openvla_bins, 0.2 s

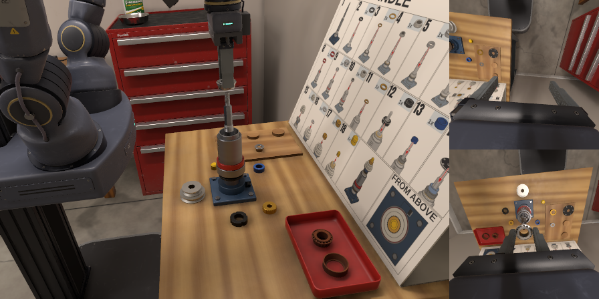R 3 -137 631, 5 86 52, -13 -51 85, 36. L -20 -408 948, 5 86 52, -14 -51 85, 110. Base. Camera 481, -5 -85 -52

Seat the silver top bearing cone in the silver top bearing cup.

129 135 133 128 128 128 61 128 128 128 128 128 128 255 128 128 128
